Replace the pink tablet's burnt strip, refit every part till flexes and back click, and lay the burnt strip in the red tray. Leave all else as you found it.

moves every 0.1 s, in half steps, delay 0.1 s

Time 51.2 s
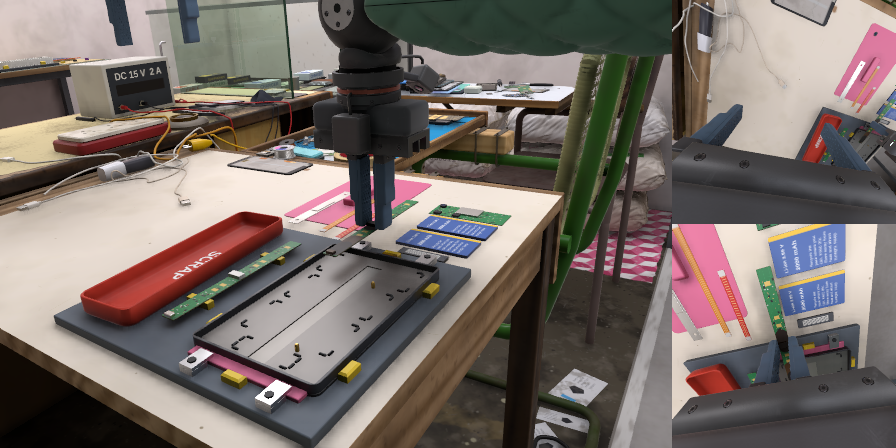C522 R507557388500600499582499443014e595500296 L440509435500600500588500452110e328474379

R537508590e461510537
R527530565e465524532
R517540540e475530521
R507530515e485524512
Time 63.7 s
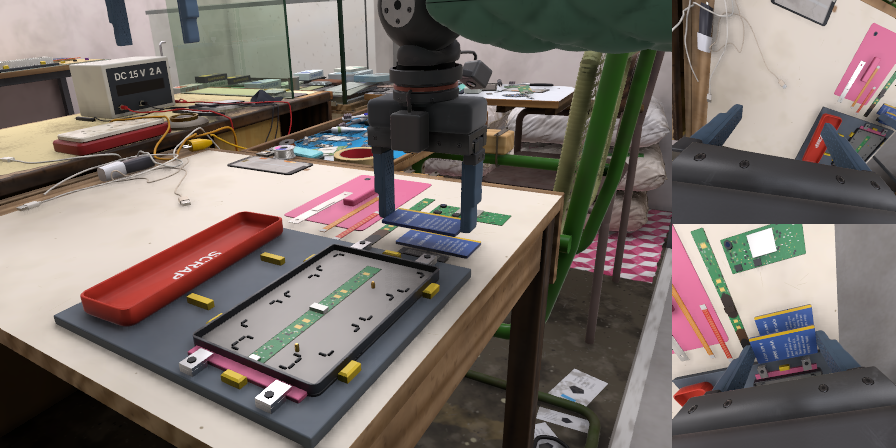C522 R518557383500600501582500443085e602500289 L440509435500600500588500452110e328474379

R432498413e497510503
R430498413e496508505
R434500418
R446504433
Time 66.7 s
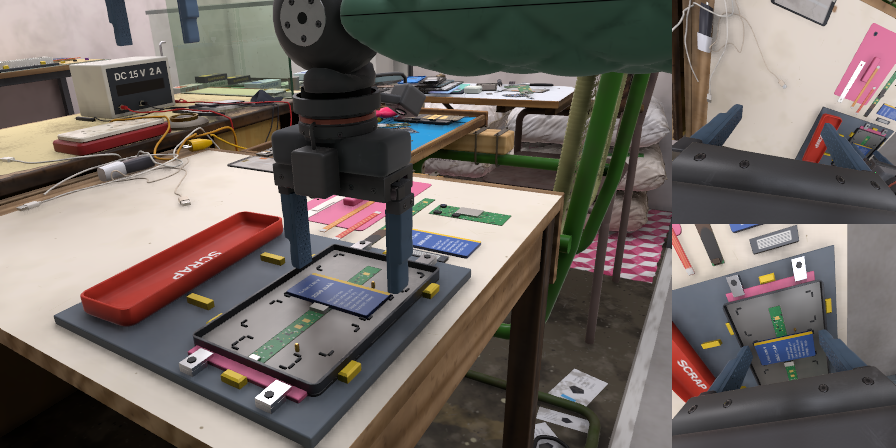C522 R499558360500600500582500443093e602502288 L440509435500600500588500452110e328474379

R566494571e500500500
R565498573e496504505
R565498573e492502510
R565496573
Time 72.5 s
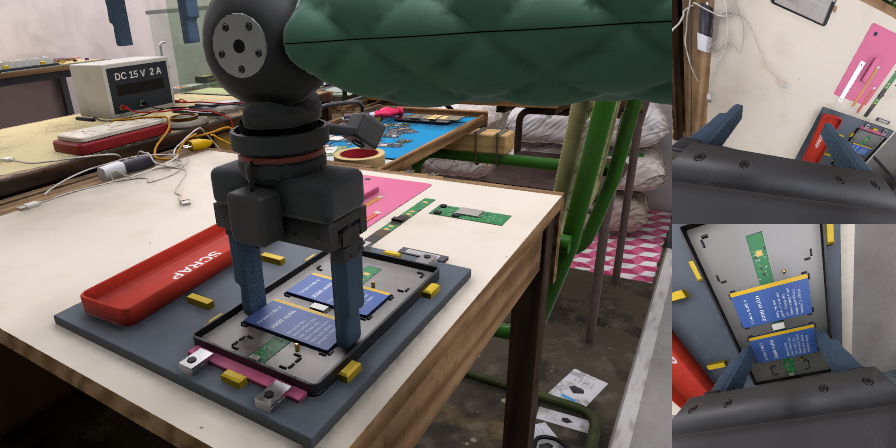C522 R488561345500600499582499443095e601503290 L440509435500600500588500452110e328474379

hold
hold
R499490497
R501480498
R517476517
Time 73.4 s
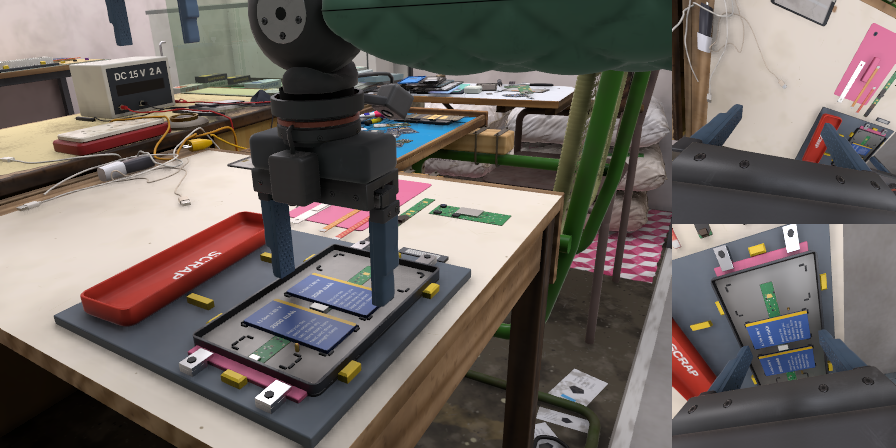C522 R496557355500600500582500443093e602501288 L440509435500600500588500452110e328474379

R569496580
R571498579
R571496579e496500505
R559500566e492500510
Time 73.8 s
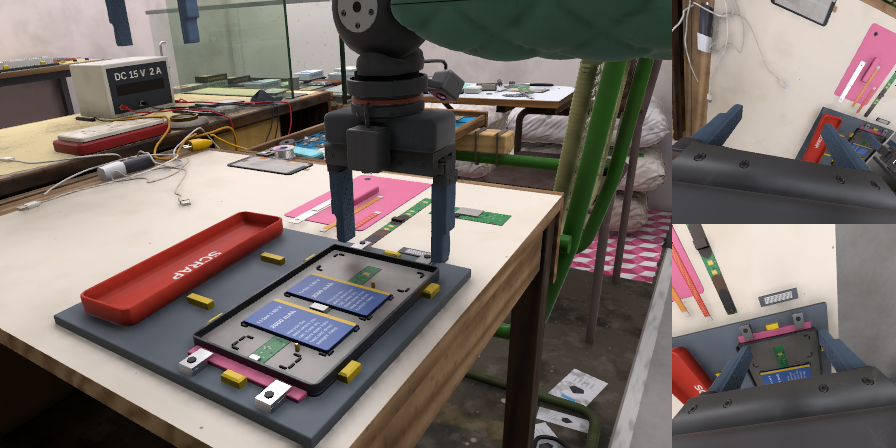C522 R511557372500600499582500443093e604501286 L440509435500600500588500452110e328474379

R540502547e492506510
R523504525e492508510
hold
hold
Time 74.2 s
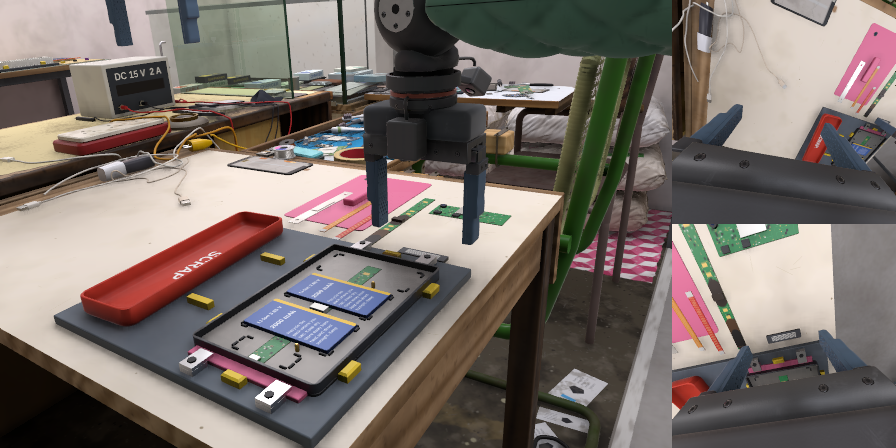C522 R518558381500600500582500443093e603500287 L440510435500600500588500452110e328474379

hold
R499516496500500500468
R499534497
R499536497
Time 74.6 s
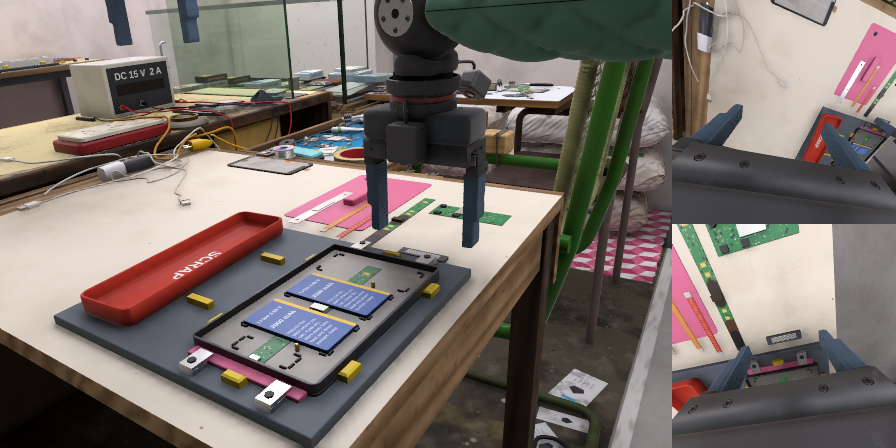C522 R518560381500600500582500443093e603500287 L440509435500600500588500452110e328474379

R499520497
R499508497
hold
hold
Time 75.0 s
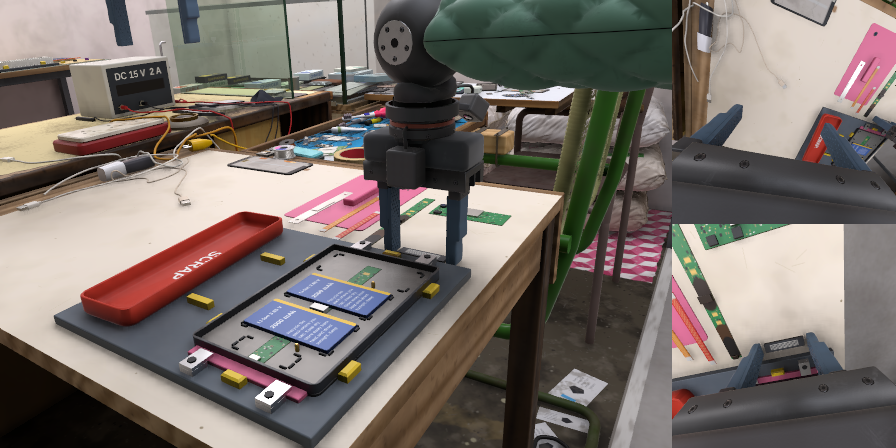C522 R518565381500600500582500443061e603504287 L440509435500600500588500452110e328474379

hold
hold
hold
R501496496500500500487
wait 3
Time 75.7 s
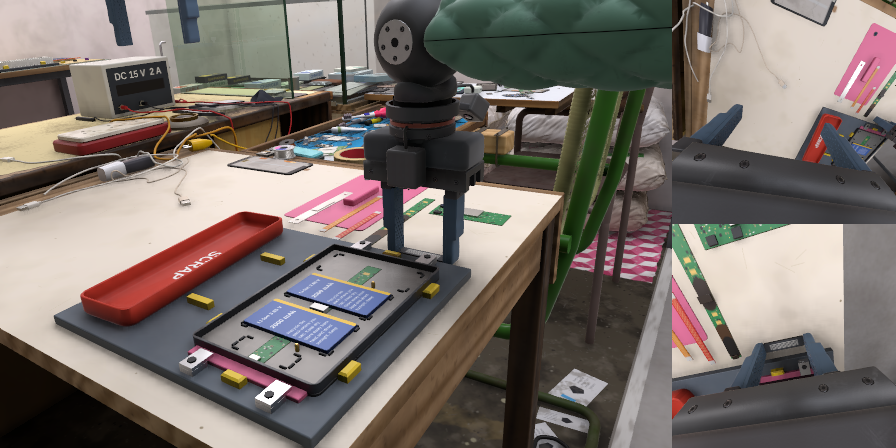C522 R518565381500600500582500443053e603503287 L440509435500600500588500452110e328474379

R501490498
R501476498500500500494
R490464488
R474460467
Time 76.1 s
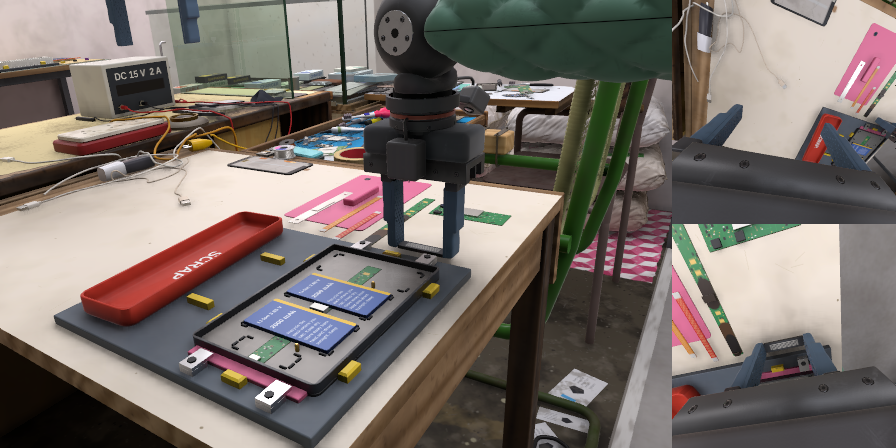C522 R518562381500600500582500443053e603503287 L440510435500600500588500452110e328474379

R457468444e499486502
R444482426
R435494417500500500500
R432498413
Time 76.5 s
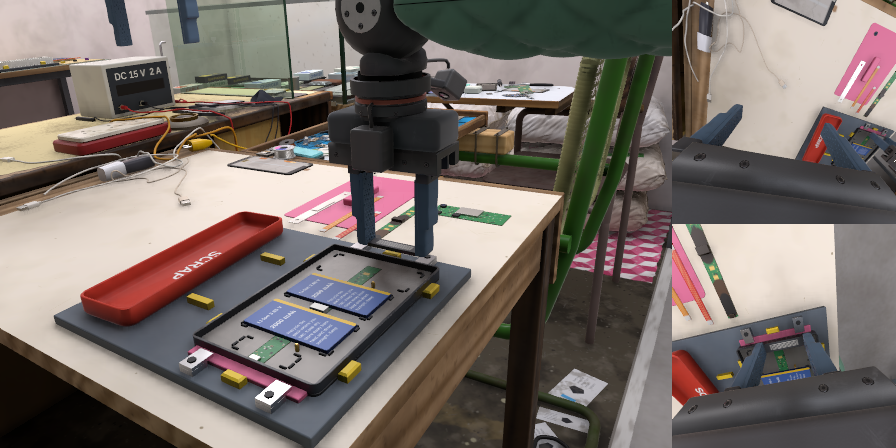C522 R508557369500600500582500443053e604499286 L440509435500600500588500452110e328474379

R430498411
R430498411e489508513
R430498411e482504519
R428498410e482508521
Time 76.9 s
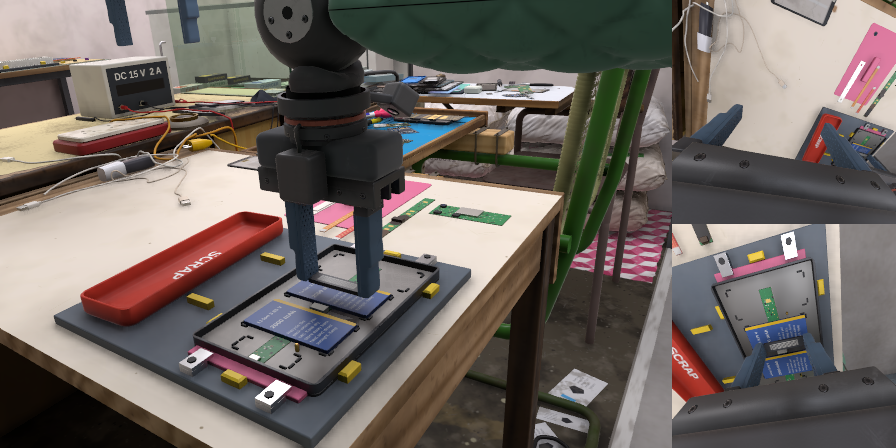C522 R494557351500600500582500443053e603501287 L440509435500600500588500452110e328474379

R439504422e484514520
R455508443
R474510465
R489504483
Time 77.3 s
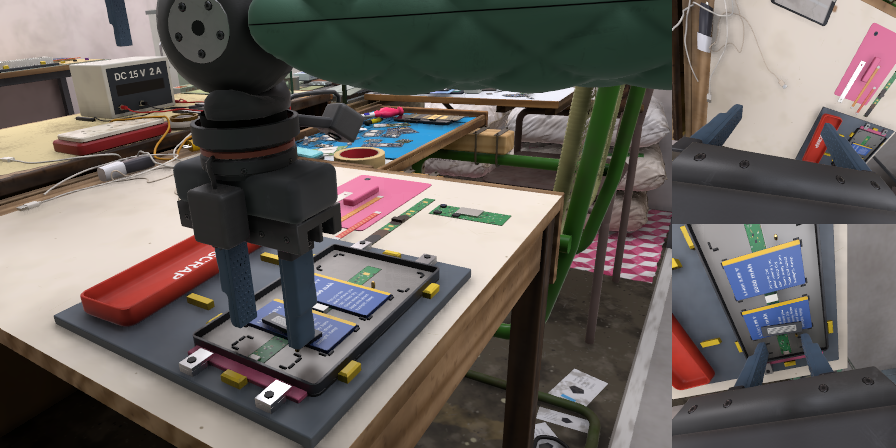C522 R482559337500600500582500443047e600501291 L440510435500600500588500452110e328474379

hold
hold
R501498498500500500516
hold
hold
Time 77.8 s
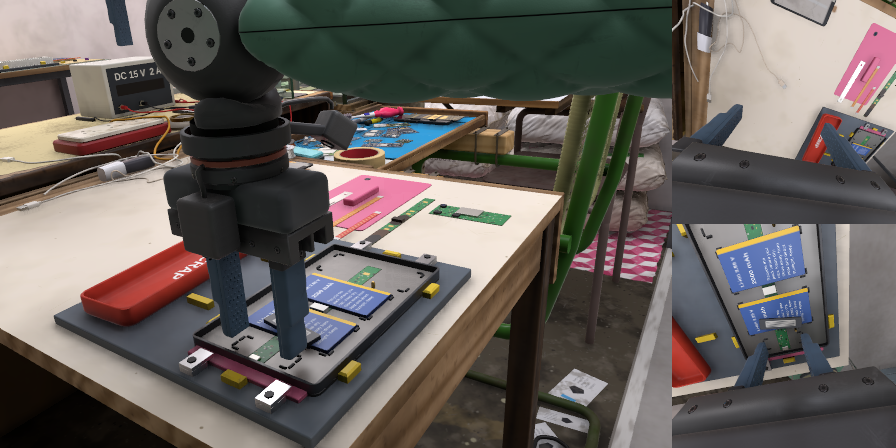C522 R482559336500600500582500443047e599502292 L440509435500600500588500452110e328473379

hold
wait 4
R503492499500502500500
R505482504500506500500
R509476510500510500500
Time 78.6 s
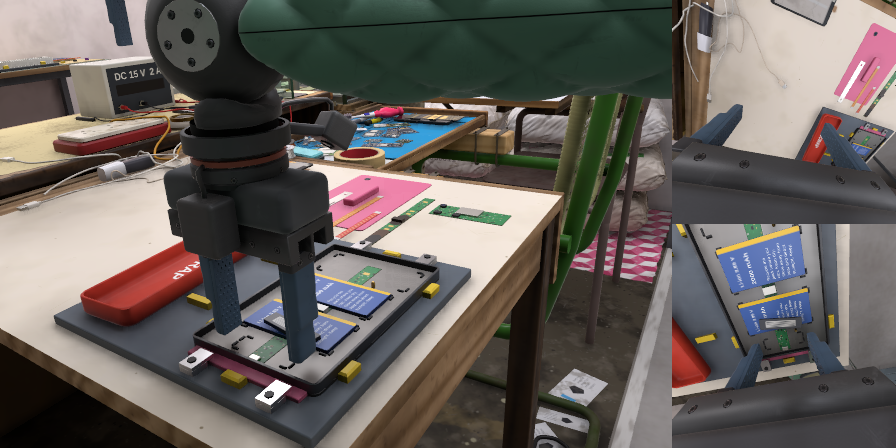C522 R482559336500600500582500443063e599502292 L440509435500600500588500452110e328473379

R518484519502518501500
R522496523502524501500
R517508517500520500500
R511514510500512500500
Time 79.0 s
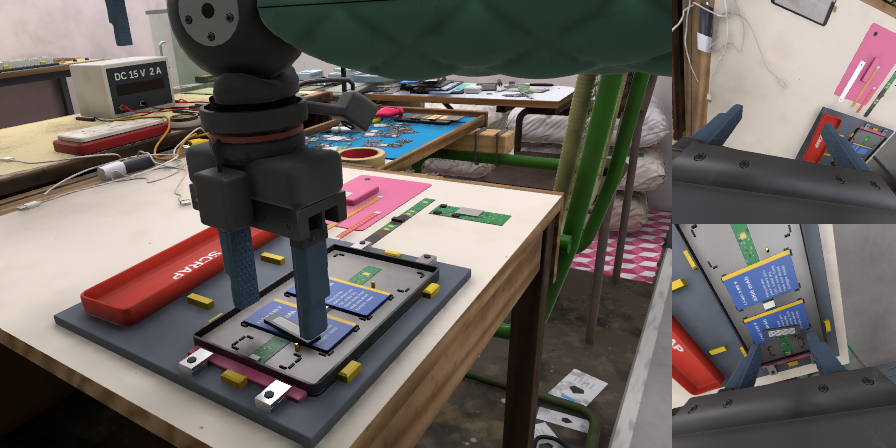C522 R485556340500600500575500433063e601501290 L440509435500600500588500452110e328473379

R505516504
R502514501
R501508498
hold
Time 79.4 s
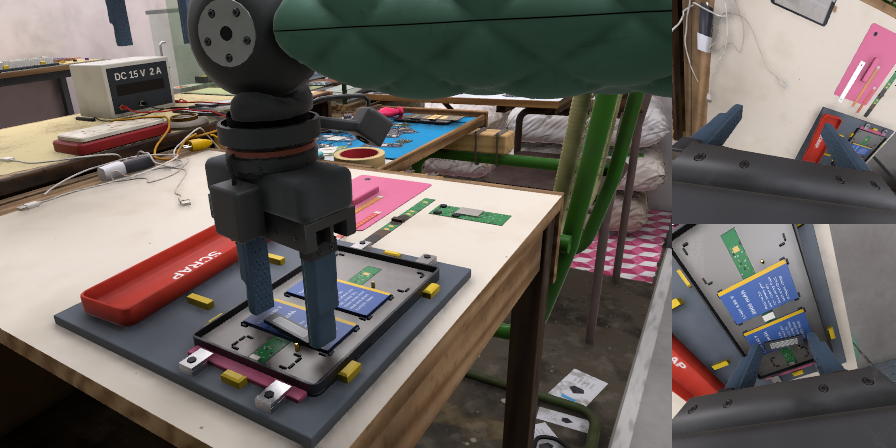C522 R486560341500600500571500430063e601503290 L440510435500600500588500452110e328473379

hold
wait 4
R501488498
R501480498
R501484498497502497500
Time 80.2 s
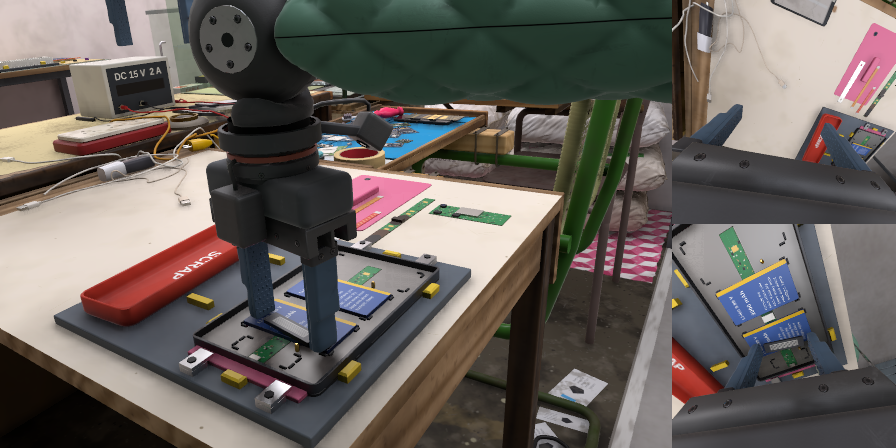C522 R486560341500600500571500430063e601503290 L440510435500600500588500452110e328473379

R501498498496504494500
R501508498
R501514498
R501510496
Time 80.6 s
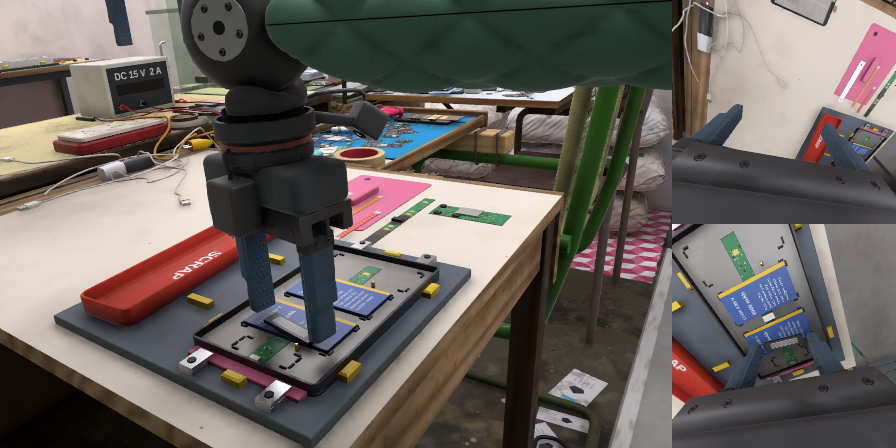C522 R486559342503600498570497428063e600502291 L440510435500600500588500452110e328473379

hold
hold
hold
hold
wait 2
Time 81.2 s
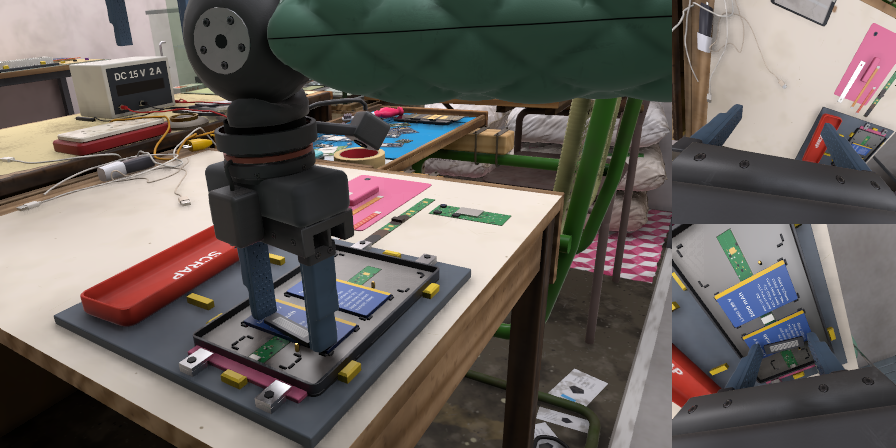C522 R487560341502600498570497428063e600503291 L440509435500600500588500452110e328473379

R499498497498500499484
hold
R499500497500500500500
hold
R501494498
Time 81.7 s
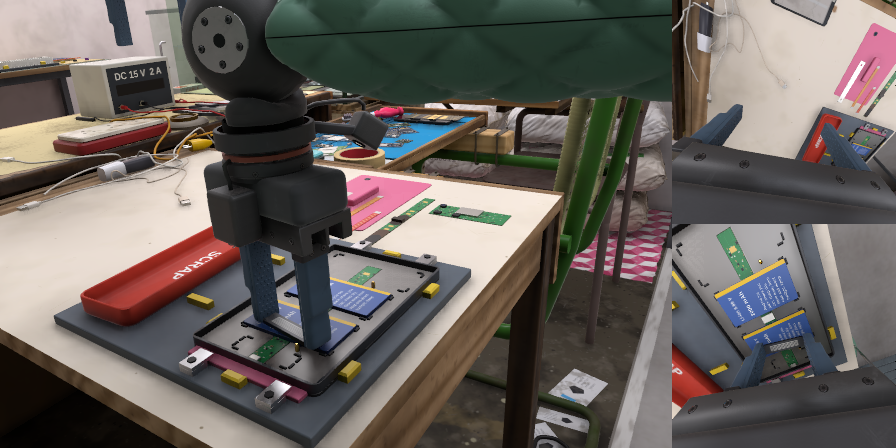C522 R486560341503600498570497428053e600503291 L440509435500600500588500452110e328473379

R501484498
R501480498
R501482498
R498490493500496500500
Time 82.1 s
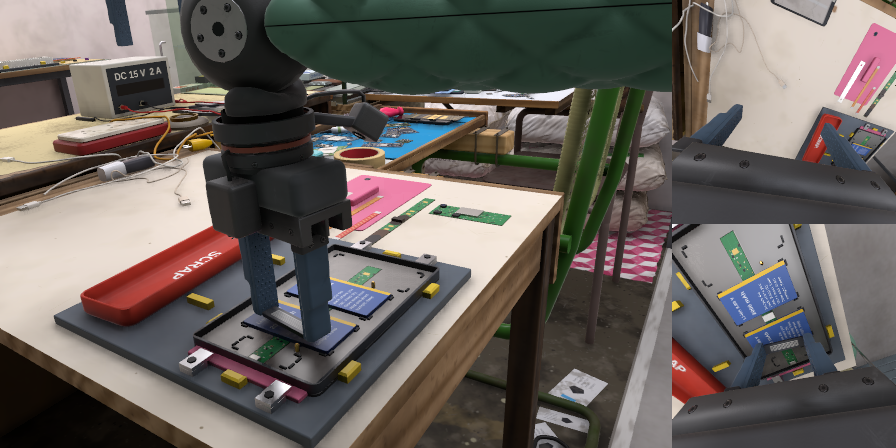C522 R486558341503600498570497428053e600502291 L440510435500600500588500452110e328473379

R490494486501488503500
R484496479503482503500e497498503
R481496476503476503500e497504503
R483500477501478503500e499508502
